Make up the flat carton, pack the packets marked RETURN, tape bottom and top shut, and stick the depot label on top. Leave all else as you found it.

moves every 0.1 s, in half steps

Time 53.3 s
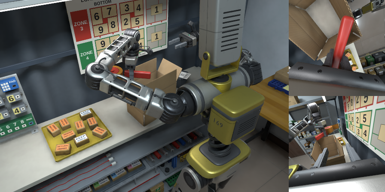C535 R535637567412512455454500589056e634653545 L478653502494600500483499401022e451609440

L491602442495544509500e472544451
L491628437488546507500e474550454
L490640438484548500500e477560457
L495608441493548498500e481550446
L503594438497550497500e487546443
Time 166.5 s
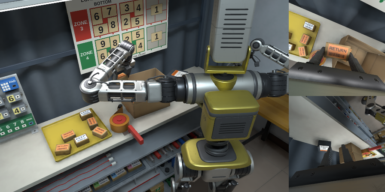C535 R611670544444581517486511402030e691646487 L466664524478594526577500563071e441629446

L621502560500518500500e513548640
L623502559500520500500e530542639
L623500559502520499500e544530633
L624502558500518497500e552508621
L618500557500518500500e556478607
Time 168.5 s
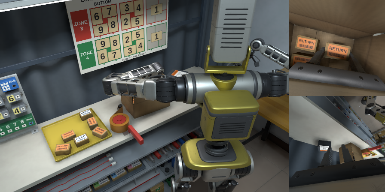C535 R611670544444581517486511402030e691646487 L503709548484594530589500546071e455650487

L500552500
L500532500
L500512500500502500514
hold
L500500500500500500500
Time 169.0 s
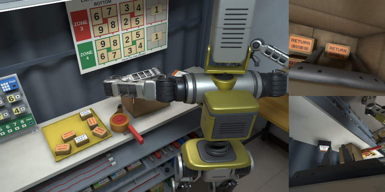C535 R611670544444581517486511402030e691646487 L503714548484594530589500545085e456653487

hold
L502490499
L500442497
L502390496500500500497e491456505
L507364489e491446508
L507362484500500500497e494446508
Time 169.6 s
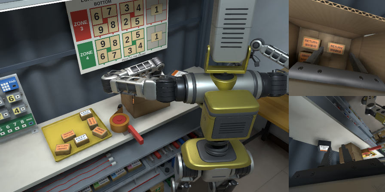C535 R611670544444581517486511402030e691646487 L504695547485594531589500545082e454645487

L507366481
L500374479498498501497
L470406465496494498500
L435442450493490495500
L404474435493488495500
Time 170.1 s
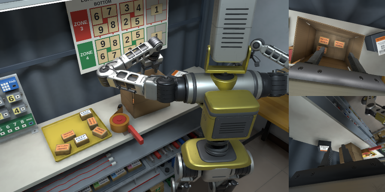C535 R611670544444581517486511402030e691646487 L498667538485595528587499549076e450635483

L390492425492486494500
L386498423492486494500
L385498424492484494497
L385498424492484494500
L386500423492484494500
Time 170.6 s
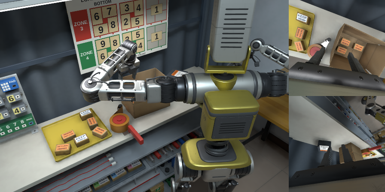C535 R611670544444581517486511402030e691646487 L468665518488597520580498560073e441630445

L389506423492484494500e514484386
L395516421491484492500e521490404
L415542420491482492500
L432570416489480493500
L444588414488478492500
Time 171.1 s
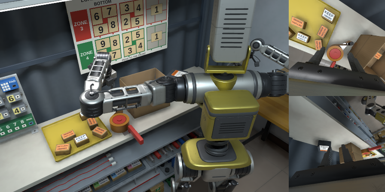C535 R611670544444581517486511402030e691646487 L443674496493599510569498573073e448625418

L449594415487478490500
L452596415489478491500e522496461
L456590419491478492500e517502470
L473556449493486495500
hold
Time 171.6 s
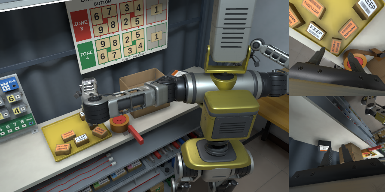C535 R611670544444581517486511402030e691646487 L431697475500600500554500584073e453624409

L500500500
hold
L500504500500500500497
L497528500
L494552499500500500497
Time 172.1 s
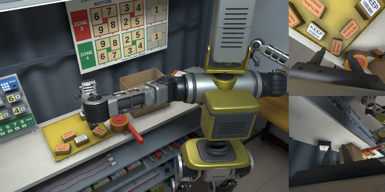C535 R611670544444581517486511402030e691646487 L431699475500600500554500584070e453624409

L493560498500500500497
L496558498500498500497
L499554498500498500497
L500546500501500502497e492512515
L500528500501500502497
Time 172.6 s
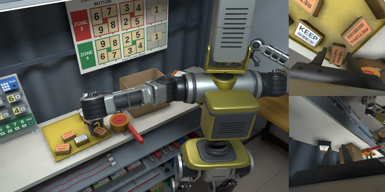C535 R611670544444581517486511402030e691646487 L430714475500600500553500585063e450626414

L500508500500500500497
L500500500500500500497
L498500501500500500497
L500500500500500500497
L500500500500500500497
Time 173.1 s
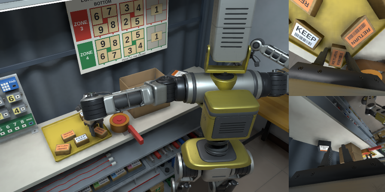C535 R611670544444581517486511402030e691646487 L430716475500600500553500585055e450626414

L500500500500500500497
L500500500500500500497
L500500500500500500497
L500500500500500500497
L500500500500500500497
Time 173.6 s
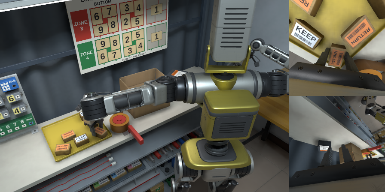C535 R611670544444581517486511402030e691646487 L430716475500600500553500585048e450626414

L500500500500500500497
L500500500500500500497
L500500500500500500497
hold
L500490500
L500442500
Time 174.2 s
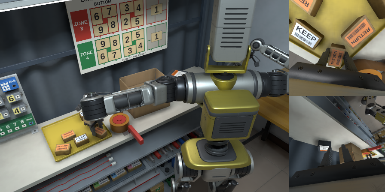C535 R611670544444581517486511402030e691646487 L430715475500600500553500585044e450626414

L504392505500502500500e518488469
L515376521500508500500e511490483
L527386545500516500500e495498512
L542400569499522498500e478504542
L552410587499528498500e467510564
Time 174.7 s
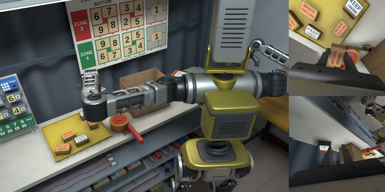C535 R611670544444581517486511402030e691646487 L435686484500600500562500579044e450624413

L557414593500532500500e464514582
L560418593500530500500
L566430591500528500500
L577446586500524500500
L594468581500518500500
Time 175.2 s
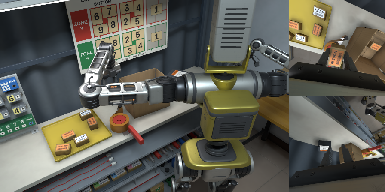C535 R611670544444581517486511402030e691646487 L453666508500600500580500560044e442629439

L608488576500512500500
L614498574500510500500
L616500573502510499500
L617500574502510499500e532514622
L617500574499510498500e546504623
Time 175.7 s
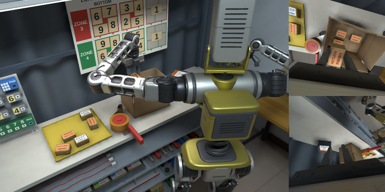C535 R611670544444581517486511402030e691646487 L483664529500600500586500551044e446634472

Re500500500 L618500573500510500500e555486613
Re500502500 L609500568502508499500e557474596
L567500540502506499500e540478558
L523500515
hold
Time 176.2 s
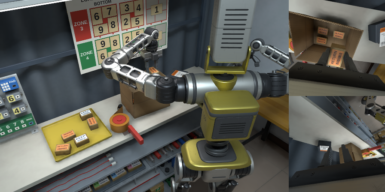C535 R611670544444581517486511402030e691647487 L504665543500600500589501545044e457630493

hold
hold
hold
L504546492
L507592484
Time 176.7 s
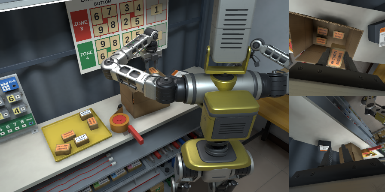C535 R611670544444581517486511402030e691647487 L505668542500600500589500545044e456631492

L509612479
L512610480
L513610478
L510606478
L507592484
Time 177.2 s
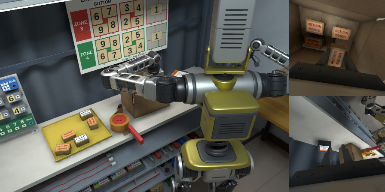C535 R611670544444581517486511402030e691647487 L507698537500600500589500545044e454643488

L505574491e503520497
L502562496
L502554499
L500534500
L500512500500500500514
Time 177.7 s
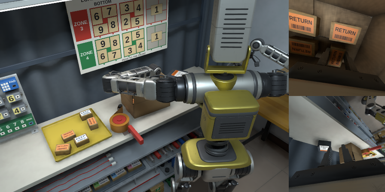C535 R611670544444581517486511402030e691646487 L508714535500600500589500545044e455648488

hold
hold
hold
L498490501
L498444504
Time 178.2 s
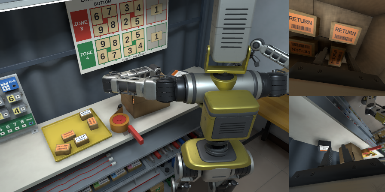C535 R611670544444581517486511402030e691646487 L508714535500600500589500545058e455648488

L496394508500498500503
L493370516
L488368523500500500507
L486370524e506448516
L483376520498498501503
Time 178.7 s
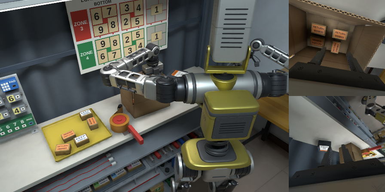C535 R611670544444581517486511402030e691647487 L505681540500600501589500546068e454636490

L463402502500490503500
L435434481502478506500
L403468459502466509500
L386488444503458510500
L379498437503454510500
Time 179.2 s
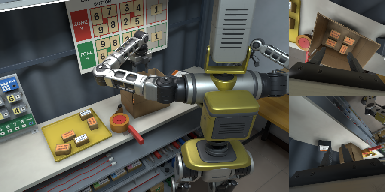C535 R611670544444581517486511402030e691647487 L486665533494600502575503566071e447631477

L380498434502454512503
L381498435502454512500
L381498435503454513500
L382502437505454512500
L388514437505452512500
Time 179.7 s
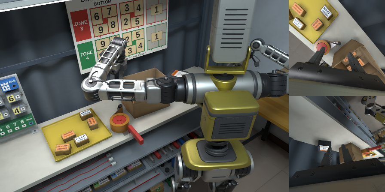C535 R611670544444581517486511402030e691647487 L453665515484599500540507591074e441631449

L400540440503446513500
L413566443504440515500
L423588445506438516500
Re498500501 L429598447504436517500e508500460
L432602447504434517500
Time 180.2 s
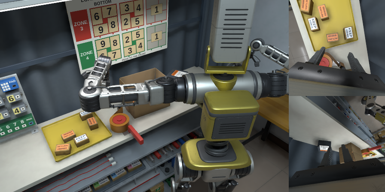C535 R611670544444581517486511402030e691647487 L430684499472596491484505599074e443630432

L438594450504438515500
L461558465502462509500
L487520487503486503500
hold
hold
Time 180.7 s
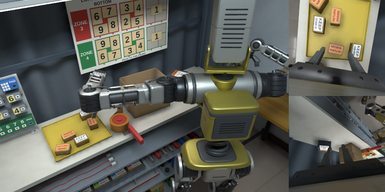C535 R611670544444581517486511402030e691647487 L421697492469594485455500589074e444629430

hold
hold
L501498502
hold
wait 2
L500528500500502500507
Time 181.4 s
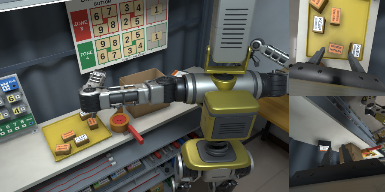C535 R611670544444581517486511402030e691647487 L421697492469594485455500590074e444629430

L500554500500502500508
L499562498
L500558500
L500554500
L500546500500500500497
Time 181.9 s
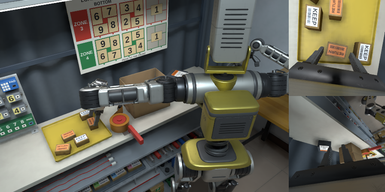C535 R611670544444581517486511402030e691647487 L421712492469594485456500590082e443630435

L500528500
L500510500500500500497
hold
L500498500500500500497
hold
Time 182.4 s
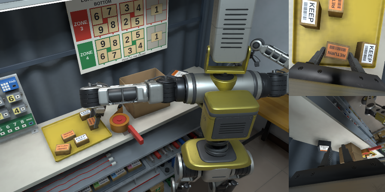C535 R611670544444581517486511402030e691647487 L421715492469594485456500590072e442630436

L500500500500500500497
hold
L500500500500500500497
hold
L500500500500500500497
hold
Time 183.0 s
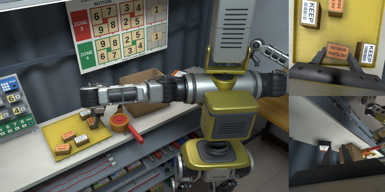C535 R611670544444581517486511402030e691647487 L421715492469594485456500590066e442630436

L500490500
L501442502
L504392505500506500500e506498461
L519374513500524500500
L537382529500548500500
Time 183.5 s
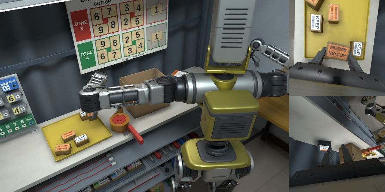C535 R611670544444581517486511402030e691647487 L423697493468594488463500593065e444630430

L558392545500574500500
L574400558500592500500
L581406560498598501500
L587412563498596501500e492510530
L596434565500584500500
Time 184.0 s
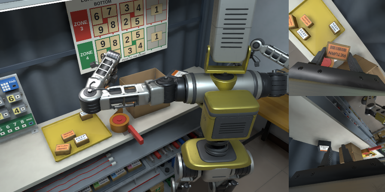C535 R611670544444581517486511402030e691647487 L443670508469594514542500591065e443630431

L605458566500570500500
L615482566500558500500
L622496568500548500500
L625500568499544498500
L615500563500542497500
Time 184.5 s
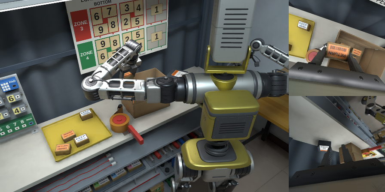C535 R611670544444581517486511402030e691647487 L474664527480594528583501556065e442631456

L570500538502526499500
L523500512
hold
hold
hold
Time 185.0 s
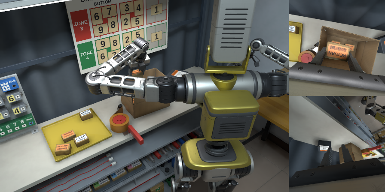C535 R611670544444581517486511402030e691647487 L483664532484594530589500546065e443631465

hold
hold
L497502500
hold
L500500500500502500500
hold
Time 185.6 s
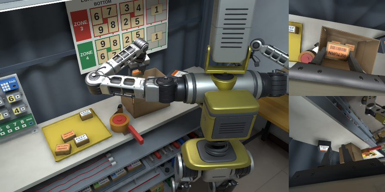C535 R611670544444581517486511402030e691647487 L482664532484594530589500546065e443632464

L500500500500500500500
L498522501
L495564507
L493594511
L495602512
